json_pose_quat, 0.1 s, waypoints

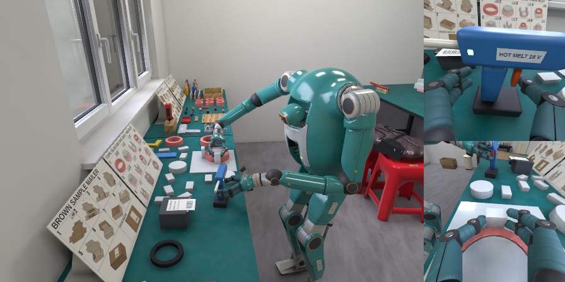R 421 -315 65, 28 87 -41, 96 -24 14, 32, tips 0 -22 146, 12 29 146, -12 25 147. L 511 63 85, 88 -39 -27, -41 -91 1, 78, tips 0 48 145, 12 -47 146, -12 -47 146. Base. Camera 805 1097 761, -22 -89 -39, -97 26 -4
{"right": {"position": [0.421, -0.315, 0.065], "rotation": [0.285, -0.636, -0.547, -0.462], "gripper": 0.032, "thumb": [0.000, -0.022, 0.146], "index": [0.012, 0.029, 0.146], "middle": [-0.012, 0.025, 0.147]}, "left": {"position": [0.511, 0.063, 0.085], "rotation": [0.129, 0.779, -0.164, 0.592], "gripper": 0.078, "thumb": [0.000, 0.048, 0.145], "index": [0.012, -0.047, 0.146], "middle": [-0.012, -0.047, 0.146]}, "base": [0.000, 0.000, 0.000]}

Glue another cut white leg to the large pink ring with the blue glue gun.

{"right": {"position": [0.421, -0.314, 0.064], "rotation": [0.282, -0.636, -0.547, -0.466], "gripper": 0.017, "thumb": [0.000, -0.013, 0.143], "index": [0.012, 0.024, 0.145], "middle": [-0.012, 0.015, 0.144]}, "left": {"position": [0.512, 0.064, 0.085], "gripper": 0.074, "thumb": [0.000, 0.045, 0.145]}}
